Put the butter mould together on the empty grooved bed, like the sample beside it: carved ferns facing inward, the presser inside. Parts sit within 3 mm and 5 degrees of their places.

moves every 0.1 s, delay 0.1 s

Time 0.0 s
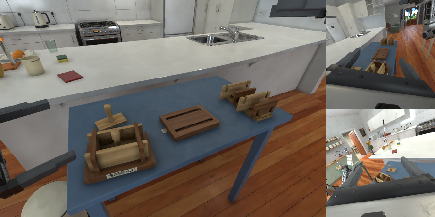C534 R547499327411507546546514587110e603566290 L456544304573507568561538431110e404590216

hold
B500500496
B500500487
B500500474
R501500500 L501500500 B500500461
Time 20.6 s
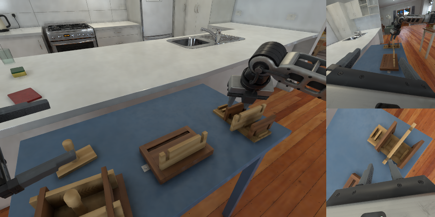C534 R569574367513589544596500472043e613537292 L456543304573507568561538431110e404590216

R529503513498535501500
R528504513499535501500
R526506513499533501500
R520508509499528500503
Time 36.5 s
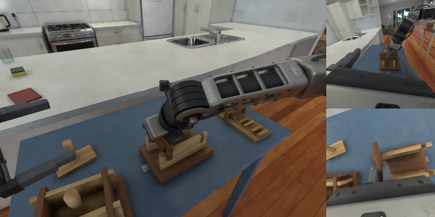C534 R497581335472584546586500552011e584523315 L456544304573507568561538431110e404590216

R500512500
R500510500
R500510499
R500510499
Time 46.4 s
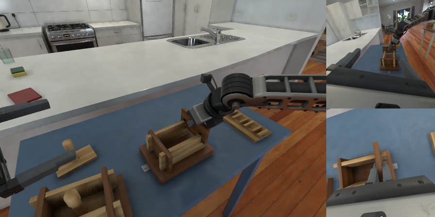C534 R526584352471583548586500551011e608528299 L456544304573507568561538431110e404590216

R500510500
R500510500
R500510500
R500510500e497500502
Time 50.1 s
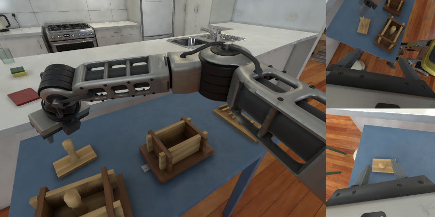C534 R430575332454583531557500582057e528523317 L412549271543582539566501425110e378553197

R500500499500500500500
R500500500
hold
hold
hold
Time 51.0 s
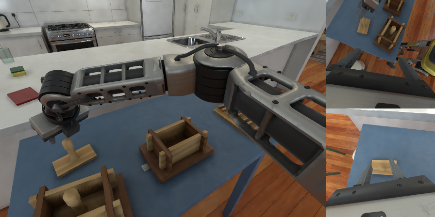C534 R428579333454583532557500582050e526523316 L412548271543582539566501425110e378552197

R499526501
R499519500
R500510500
hold
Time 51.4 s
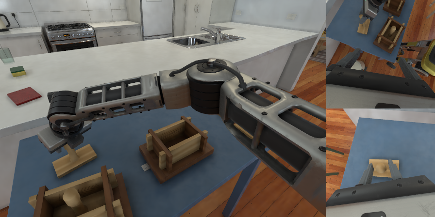C534 R428589334454583532557500582043e524530316 L412548271543582539566501425110e378552197

hold
R500500500500500500460
R500500500500500500460
R500500500500500500463
hold
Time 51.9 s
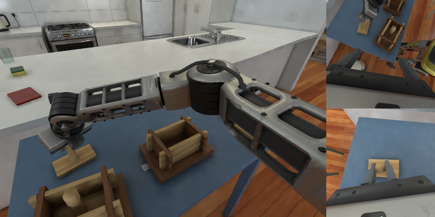C534 R428589334454583532557500582025e524530316 L412548271543582539566501425110e378552197

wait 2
R500491500
R501480500
R505468501500501500500
R510461501500502500500
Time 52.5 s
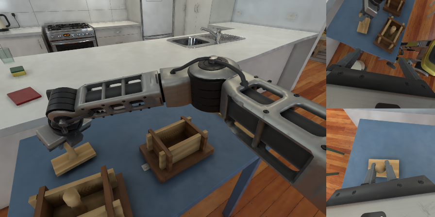C534 R428585334454583532557500582025e525528316 L412548271543582539566501425110e378552197

R518458502500502500500
R527461503500503500500
R535467504
R541473505500502500500
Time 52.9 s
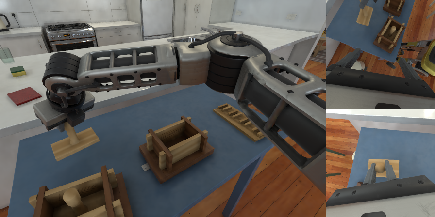C534 R436568335455583534560500580025e533518318 L412548271543582539566501425110e378552197

R545479506500503500500
R548484506500503500500 L500500500499500500500
R549488505499502500500e547492499
R550491506499502500500 L500500500500500500500
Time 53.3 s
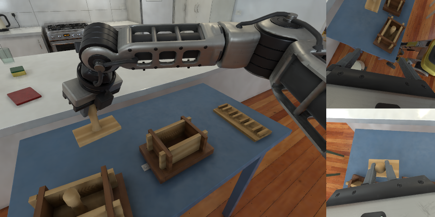C534 R455558337456583536563500578025e551513320 L412548271543582538566500425110e378551197

R551494506500503499500
R551497506500503499500
R551498506500502500500
R551500506500502500500
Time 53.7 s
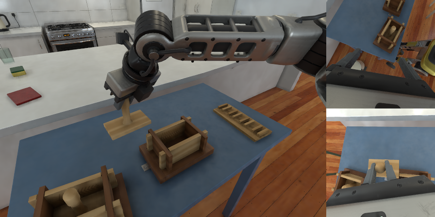C534 R477555339458583537566500575025e573513317 L412548271543582538566500425110e378551197

R551501505499503499500e545506481
R550503505499503499500e543507478
R544505505500502500500e537509478
R536508504500502500500
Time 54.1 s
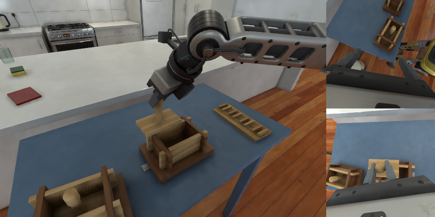C534 R500555342459583538568500573025e593516309 L412548271543582538566500425110e378551197

R524510503
R513511502
R505508500 L500500500
R501504500
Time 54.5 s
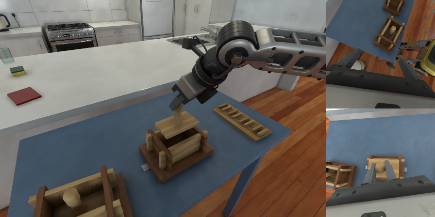C534 R511559343460583539570500572025e603520302 L412548271543582538566500425110e378551197

hold
hold
hold
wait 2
R499503500
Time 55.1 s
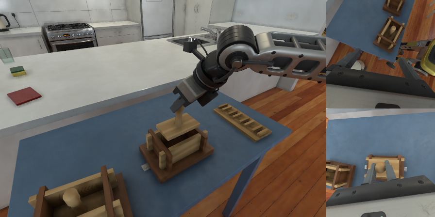C534 R511560343460583539570500572025e603520302 L412548271543582538566500425110e378551197

R499507500
R500510500
R500512500
R500511500
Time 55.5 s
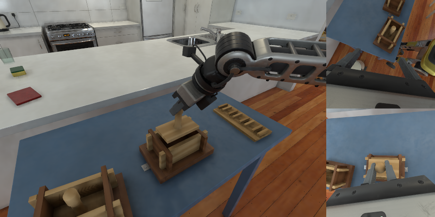C534 R511563343460583539570500572025e603521303 L412548271543582538566500425110e378551197

R500508500
R501507500
R501506500
R500503500
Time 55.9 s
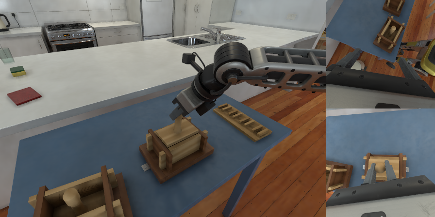C534 R511567343460583539570500572025e603523303 L412548271543582538566500425110e378551197

hold
hold
R500504500
R500510500
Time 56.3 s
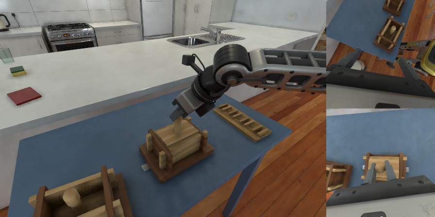C534 R511568343460583539570500572025e603523303 L412548271543582538566500425110e378551197

R500514499
R500515499
R500516500
R500517500
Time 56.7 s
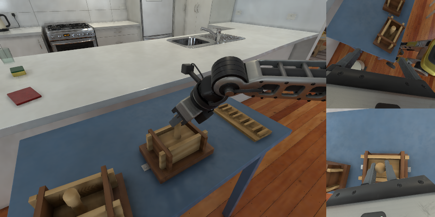C534 R511574343460583539570500572025e603525303 L412548271543582538566500425110e378551197

R500516500
R500513499e498500501
R500510500e499501501
R500508500e501503500
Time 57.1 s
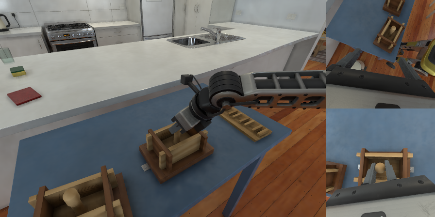C534 R511581343460583539570500572025e603527303 L412548271543582538566500425110e378551197

R500506500
R500503500
hold
hold
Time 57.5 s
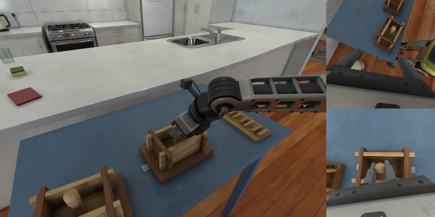C534 R511583343460583539570500572025e602528304 L412549271543582538566500425110e378552197

R500500500500500500517
hold
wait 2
R500499500
R500492500
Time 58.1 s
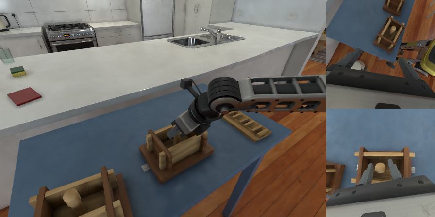C534 R511583343460583539570500572042e602529304 L412549271543582538566500425110e378552197

R501483500
R501474500
R503469500500500500520
R512469499
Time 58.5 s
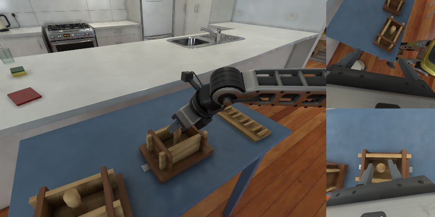C534 R511576343460583539570500572042e603526303 L412549271543582538566500425110e378552197

R522472498500500500526
R532474497
R538477497499500500517
R536481497
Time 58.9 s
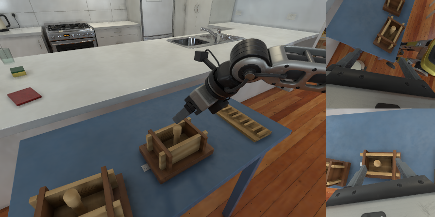C534 R520564342460583539570500572083e610524296 L412549271543582538566500425110e378552197

R531485498500500500500
R523490498
R515494499
R507497500
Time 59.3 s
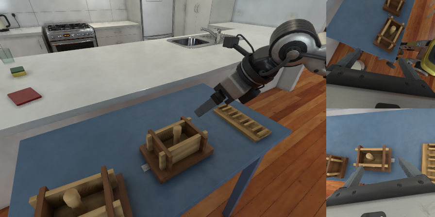C534 R534557341460583539570500572100e618526285 L412549271543582538566500425110e378552197

hold
R500500500
hold
hold
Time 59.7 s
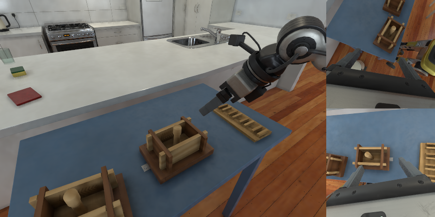C534 R536556341460583539570500572100e619526283 L412549271543582538566500425110e378552197

hold
hold
hold
hold
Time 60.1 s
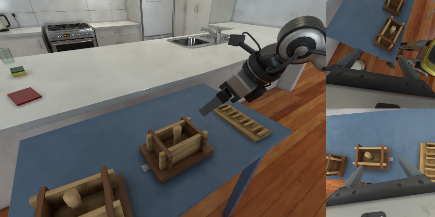C534 R536556341460583539570500572100e619526283 L412549271543582538566500425110e378552197

hold
hold
hold
hold
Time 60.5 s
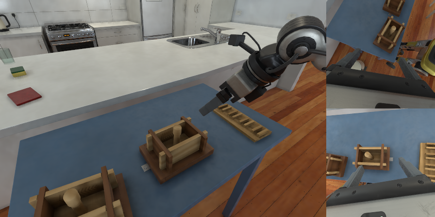C534 R536556341460583539570500572100e619526283 L412549271543582538566500425110e378552197

done
